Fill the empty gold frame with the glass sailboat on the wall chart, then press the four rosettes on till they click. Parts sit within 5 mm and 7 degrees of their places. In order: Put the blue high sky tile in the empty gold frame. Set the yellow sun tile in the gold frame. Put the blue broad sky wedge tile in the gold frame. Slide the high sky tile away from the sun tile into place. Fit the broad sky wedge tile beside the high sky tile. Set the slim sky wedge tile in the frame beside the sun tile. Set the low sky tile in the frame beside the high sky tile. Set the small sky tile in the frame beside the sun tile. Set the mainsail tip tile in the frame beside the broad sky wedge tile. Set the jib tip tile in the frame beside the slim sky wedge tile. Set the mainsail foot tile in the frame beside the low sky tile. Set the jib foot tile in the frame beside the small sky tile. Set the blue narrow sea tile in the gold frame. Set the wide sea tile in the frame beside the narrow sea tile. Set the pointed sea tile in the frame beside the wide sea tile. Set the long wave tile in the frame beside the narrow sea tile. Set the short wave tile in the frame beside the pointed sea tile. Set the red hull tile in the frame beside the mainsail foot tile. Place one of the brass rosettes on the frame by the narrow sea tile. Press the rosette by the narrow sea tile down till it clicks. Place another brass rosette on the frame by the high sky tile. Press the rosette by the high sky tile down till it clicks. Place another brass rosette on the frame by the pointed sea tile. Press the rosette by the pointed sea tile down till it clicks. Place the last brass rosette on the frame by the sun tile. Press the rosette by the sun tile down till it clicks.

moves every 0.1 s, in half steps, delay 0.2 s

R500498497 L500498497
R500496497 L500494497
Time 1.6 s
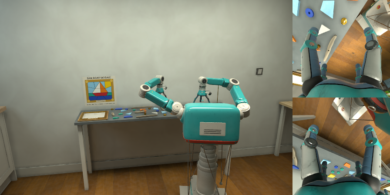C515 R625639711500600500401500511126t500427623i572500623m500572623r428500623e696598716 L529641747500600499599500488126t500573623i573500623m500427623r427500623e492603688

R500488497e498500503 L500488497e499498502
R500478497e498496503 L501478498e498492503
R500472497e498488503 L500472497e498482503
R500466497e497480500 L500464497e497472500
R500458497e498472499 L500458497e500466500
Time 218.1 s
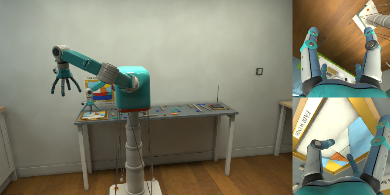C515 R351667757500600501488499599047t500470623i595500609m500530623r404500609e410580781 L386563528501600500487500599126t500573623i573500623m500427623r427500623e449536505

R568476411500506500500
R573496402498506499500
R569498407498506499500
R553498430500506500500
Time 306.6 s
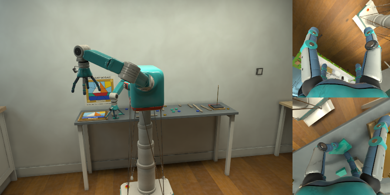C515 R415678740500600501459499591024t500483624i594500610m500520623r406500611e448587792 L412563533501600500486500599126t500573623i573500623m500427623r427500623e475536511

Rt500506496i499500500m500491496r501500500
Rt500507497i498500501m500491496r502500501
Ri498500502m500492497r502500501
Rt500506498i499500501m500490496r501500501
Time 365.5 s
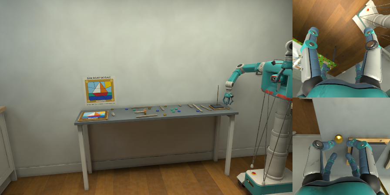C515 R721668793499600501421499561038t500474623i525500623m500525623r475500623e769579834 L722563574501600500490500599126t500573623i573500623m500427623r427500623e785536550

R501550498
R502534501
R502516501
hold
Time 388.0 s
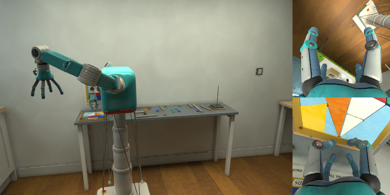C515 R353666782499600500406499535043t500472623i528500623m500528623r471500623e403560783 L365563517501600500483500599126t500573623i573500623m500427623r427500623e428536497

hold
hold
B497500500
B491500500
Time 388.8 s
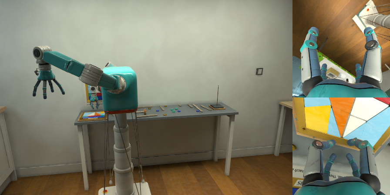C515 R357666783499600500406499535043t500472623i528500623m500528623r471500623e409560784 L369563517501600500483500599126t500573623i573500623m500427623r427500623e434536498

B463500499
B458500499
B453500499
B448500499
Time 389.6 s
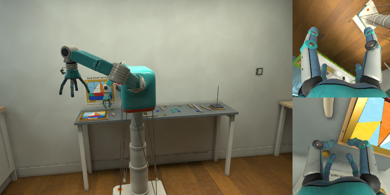C515 R391666789499600500406499535043t500472623i528500623m500528623r471500623e441560790 L402564523501600500483500599126t500573623i573500623m500427623r427500623e466536504

B431500498
B430500499
B426500499
B426500499
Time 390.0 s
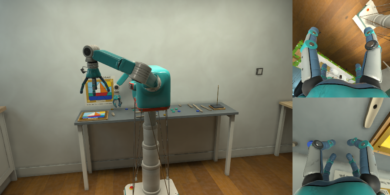C515 R423666795499600500407499536043t500472623i528500623m500528623r471500623e477560796 L433563529501600500483500599126t500573623i573500623m500427623r427500623e501536510

B425500499
B426500499
B425500499
B426500499
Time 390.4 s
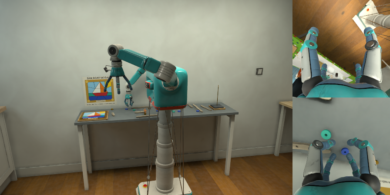C515 R455666800499600500407499536043t500472623i528500623m500528623r471500623e509560802 L465563535501600500483500599126t500573623i573500623m500427623r427500623e533536515

B427500498
B428500498
B431500499
B433500499
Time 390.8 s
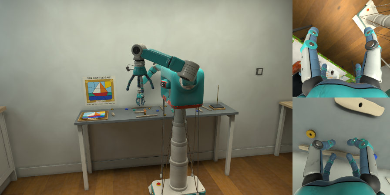C515 R482666805499600500407499536043t500472623i528500623m500528623r471500623e533560806 L492563539501600500484500599126t500573623i573500623m500427623r427500623e556536519

B437500499
B440500499
B443500499
B447500499
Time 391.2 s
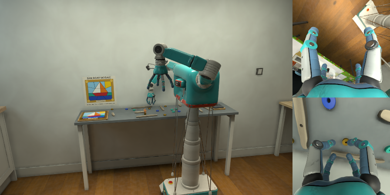C515 R514666811499600500407499536043t500472623i528500623m500528623r471500623e568560812 L524563545501600500484500599126t500573623i573500623m500427623r427500623e590536525

B452500499
B457500499
B462500499
B467500499
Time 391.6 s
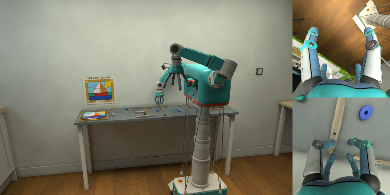C515 R534666814499600500407499536043t500472623i528500623m500528623r471500623e584560814 L543563548501600500484500599126t500573623i573500623m500427623r427500623e606536528

B473500499
B478500499
B484500499
B490500499
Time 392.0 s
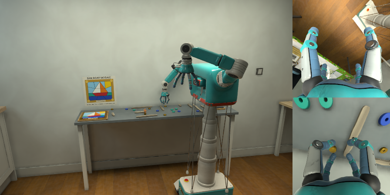C515 R548666816499600500407499536043t500472623i528500623m500528623r471500623e598560817 L557563551501600500484500599126t500573623i573500623m500427623r427500623e620536530

hold
hold
hold
hold
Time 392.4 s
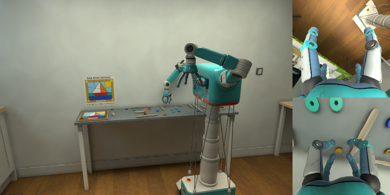C515 R553666817499600500407499536043t500472623i528500623m500528623r471500623e603560818 L562563551501600500484500599126t500573623i573500623m500427623r427500623e625536531

hold
hold
hold
hold
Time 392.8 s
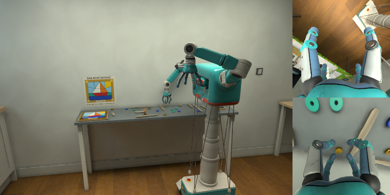C515 R553666817499600500407499536043t500472623i528500623m500528623r471500623e604560818 L562563551501600500484500599126t500573623i573500623m500427623r427500623e625536531

R500498500 L503498500
R496504517t500497500i503500500m500503500r498500500
R488514548
R488532555r498500500
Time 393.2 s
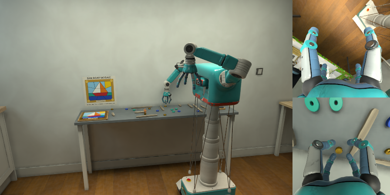C515 R553666817499600500407499536043t500472623i528500623m500528623r471500623e603560818 L561563551501600500484500599126t500573623i573500623m500427623r427500623e625536531

R494552535
R498556513
R500540503
R500522500
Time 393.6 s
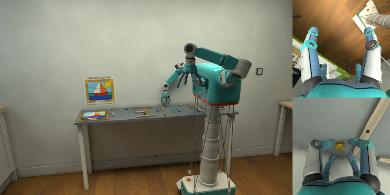C515 R551675826500600500407500537048t500469623i531500623m500531624r469500623e602572817 L561563551501600500484500599126t500573623i573500623m500427623r427500623e625536531

R500508500
hold
hold
hold
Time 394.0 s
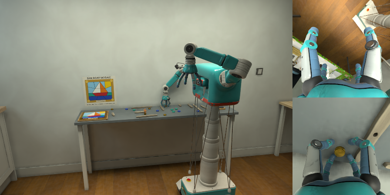C515 R551680826499600500407499536049t500469623i531500623m500531624r469500623e601575817 L562563551501600500484500599126t500573623i573500623m500427623r427500623e625536531

hold
hold
R502498501
hold
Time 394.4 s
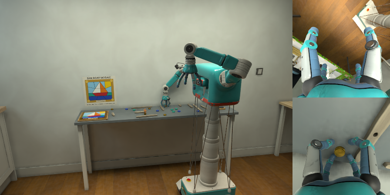C515 R551680826499600500407499536049t500469623i531500623m500531624r469500623e601575817 L562563551501600500484500599126t500573623i573500623m500427623r427500623e625536531

R502498501
hold
R502496501
hold
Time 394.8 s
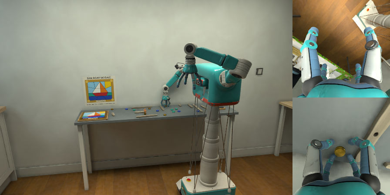C515 R551680826499600500407499536049t500469623i531500623m500531624r469500623e601575817 L562563551501600500484500599126t500573623i573500623m500427623r427500623e625536531

Rt500505500i496500500m500495500r504500500
Ri495500500m500494500r505500500
Ri495500500
Rt500503499i496500499m500495499r505500499
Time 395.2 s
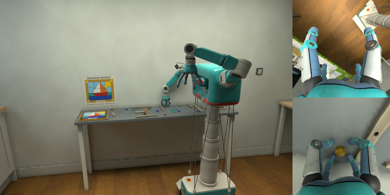C515 R551679827499600500407499537044t500472623i530500623m500529624r471500623e601575817 L562563551501600500484500599126t500573623i573500623m500427623r427500623e625536531

Rt500501500i498500500m500499500r502500500
R500500500
R500502500m500501500
R500502500
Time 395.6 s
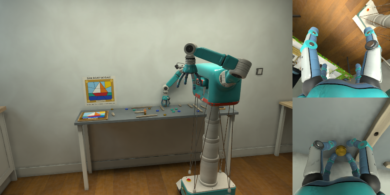C515 R551679827499600500407499537037t500475623i526500623m500525623r475500623e601575817 L562563551501600500484500599126t500573623i573500623m500427623r427500623e625536531

hold
hold
hold
hold
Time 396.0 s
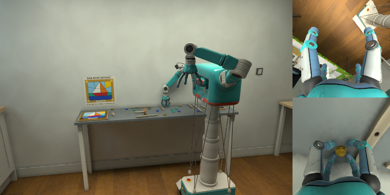C515 R551680827499600500407499537037t500475623i525500623m500526623r475500623e601575817 L562563551501600500484500599126t500573623i573500623m500427623r427500623e625536531

R500498503
R501498506
R500498507
R500498507
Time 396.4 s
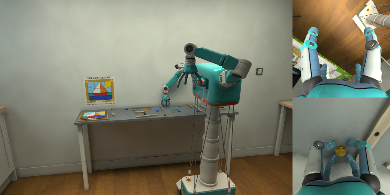C515 R550680827499600500407499537037t500475623i525500623m500526623r475500623e601575817 L562563551501600500484500599126t500573623i573500623m500427623r427500623e625536531

R498498506
hold
hold
hold
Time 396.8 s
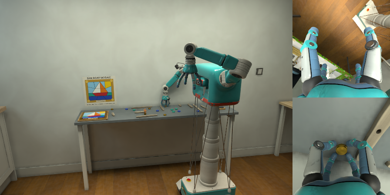C515 R550680828499600500407499537037t500475623i525500623m500526623r475500623e601576817 L562563551501600500484500599126t500573623i573500623m500427623r427500623e625536531

hold
Rt500505500i495500500m500495500r505500500
hold
Rt500505500i495500500m500495500r505500500
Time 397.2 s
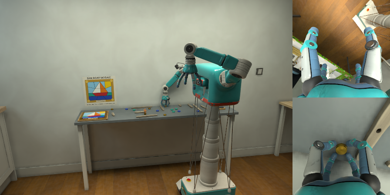C515 R550680828499600500407499537037t500475623i525500623m500526623r475500623e601576817 L562563551501600500484500599126t500573623i573500623m500427623r427500623e625536531

Rt500505500i495500500m500495500r505500500
Rt500506500i495500500m500495500r505500500
Rt500502499i497500499m500497499r503500499
Rt500506496i491500495m500490495r509500495
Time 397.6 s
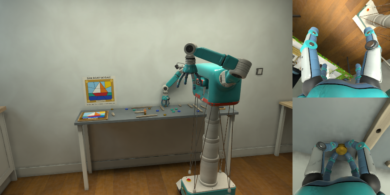C515 R550680828499600500407499537027t500480624i521500624m500521624r480500624e601576817 L562563551501600500484500599126t500573623i573500623m500427623r427500623e625536531

Rt500510494i485500492m500484492r515500492
Rt500512494i483500491m500483491r517500491
R503494500i485500493
R501486498m500485493r516500493
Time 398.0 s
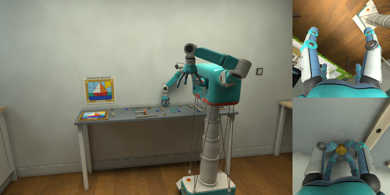C515 R550680828499600500407499537024t500481623i519500622m500519623r481500623e601576817 L561563551501600500484500599126t500573623i573500623m500427623r427500623e625536531

R501478498
R492460487
R478434465
R457432447500498500500
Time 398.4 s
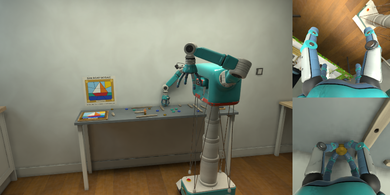C515 R550678828499600500407499536024t500482623i519500622m500519622r481500623e602574817 L562563551501600500484500599126t500573623i573500623m500427623r427500623e625536531

R432462437
R412488430500498500500
R402494427500498500500
R403494426500498500500
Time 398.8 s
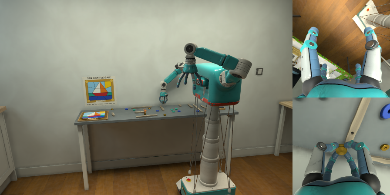C515 R541667818499600500407499536024t500482623i519500622m500519622r482500623e599569816 L562563551501600500484500599126t500573623i573500623m500427623r427500623e625536531

R408494429500498500500
R424494441e441530462
R449496461502498501500
R472496477
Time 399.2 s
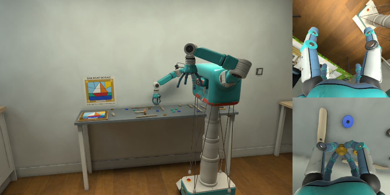C515 R519666801500600500406500534024t500482623i519500622m500519622r482500623e582581808 L562564551501600500484500599126t500573623i573500623m500427623r427500623e625536531

R491498491
hold
hold
hold
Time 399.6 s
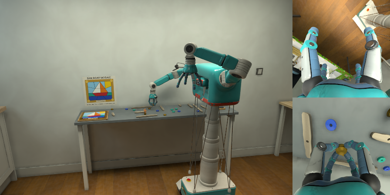C515 R513666797499600501406499534024t500482623i519500622m500519622r482500623e579583806 L562563551501600500484500599126t500573623i573500623m500427623r427500623e625536531

B501500501
B505500500
B511500500
L497498500 B517500500
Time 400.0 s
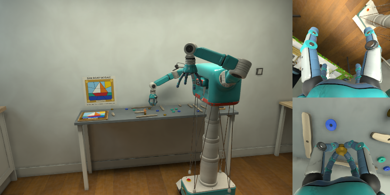C515 R513666797499600501406499533024t500482623i519500622m500519622r482500623e579583806 L561563551501600500484500599126t500573623i573500623m500427623r427500623e625536531

B523500499
B529500499
B535500498
B541500497
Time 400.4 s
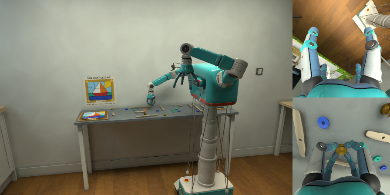C515 R506666795499600501406499533024t500482623i519500622m500519622r482500623e572583805 L555563550501600500484500599126t500573623i573500623m500427623r427500623e618536530

B545500497
B550500496
B555499497
B559499497
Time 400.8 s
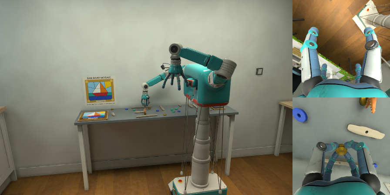C515 R487666793499600501406499534024t500482623i519500622m500519622r482500623e550583801 L534563547501600500484500599126t500573623i573500623m500427623r427500623e595536526

B564499499
L500498500 B566499499
R500498500 B568499499
B570499500
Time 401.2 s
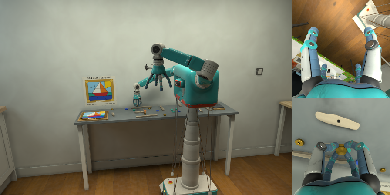C515 R463666790499600501406499535024t500482623i519500622m500519622r482500623e526583798 L507563544501600500486500599126t500573623i573500623m500427623r427500623e567536522

B573499500
B574499499
B574499499
B575499500
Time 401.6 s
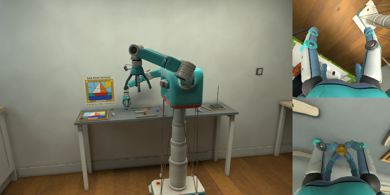C515 R438666787499600501407499536024t500482623i519500622m500519622r482500623e504582795 L480563541501600500486500599126t500573623i573500623m500427623r427500623e543536519

B574499501
B574499501
B571499502
B570500503
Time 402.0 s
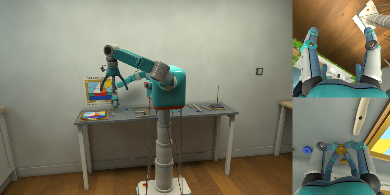C515 R407666785499600501407499537024t500482623i519500622m500519622r482500623e474582791 L447563538501600500488500599126t500573623i573500623m500427623r427500623e509536515

B568500503
B565500502
B562500502
B558500503
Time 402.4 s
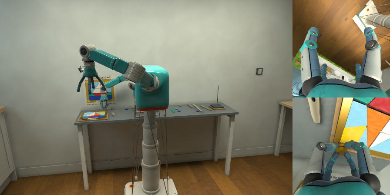C515 R375666782499600501407499538024t500482623i519500622m500519622r482500623e438582787 L412563534501600500489500599126t500573623i573500623m500427623r427500623e471536510

Rr516499491 B554500503
B549500503
B545500503
B540500503
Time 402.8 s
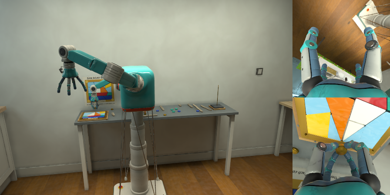C515 R354666780499600501408499538024t500482623i519500622m500519622r482500623e420582785 L389563532501600500489500599126t500573623i573500623m500427623r427500623e452536508

B534500502
B529500503
B522500503
B516500503
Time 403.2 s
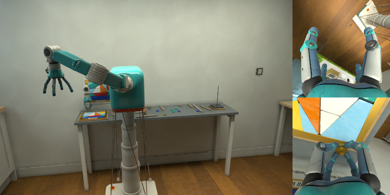C515 R336666778499600501408499539024t500482623i519500622m500519622r482500622e401582783 L370564531501600500490500599126t500573623i573500623m500427623r427500623e431536506

B510500503
hold
hold
hold
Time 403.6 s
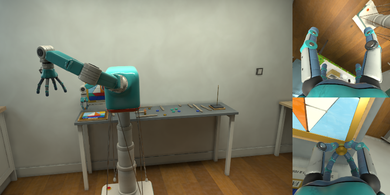C515 R329666777499600501408499538024t500482623i519500622m500519622r482500622e396582783 L364564530501600500489500599126t500573623i573500623m500427623r427500623e427536506

hold
Ri485499493r515499493
hold
hold
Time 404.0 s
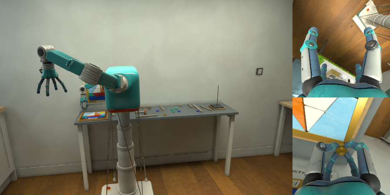C515 R329666777499600501408499538024t500482623i519500622m500519622r482500622e395583783 L365563530501600500489500599126t500573623i573500623m500427623r427500623e427536506

hold
hold
hold
hold
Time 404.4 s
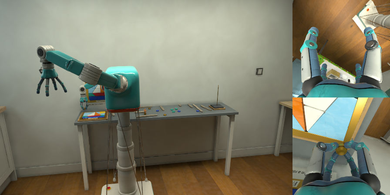C515 R329666777499600501408499538024t500482623i519500622m500519622r482500622e395583783 L365563530501600500489500599126t500573623i573500623m500427623r427500623e427536506

hold
R491508499
R482522497
R487528498
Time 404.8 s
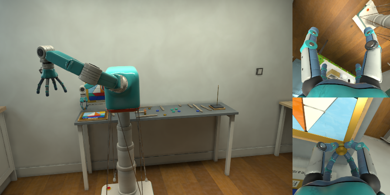C515 R329666777499600501408499538024t500482623i519500622m500519622r482500622e396583783 L365563530501600500489500599126t500573623i573500623m500427623r427500623e427536506

R494524501
R502512501
R503502500
hold
